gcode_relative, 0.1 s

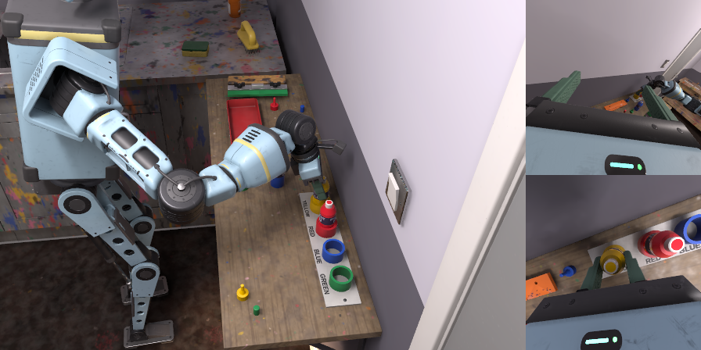R 551 -403 978, 34 -9 -94, -24 -97 0, 38. L 473 210 1312, 67 -73 -11, -72 -68 13, 110. Base. Camera 178 -1293 1898, 18 72 -68, 97 -24 0

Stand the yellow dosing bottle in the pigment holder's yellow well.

T1 G91 G1 X-0.1 Y-0.1 Z-1.8 A0.0 B0.0 C0.0 S34.7
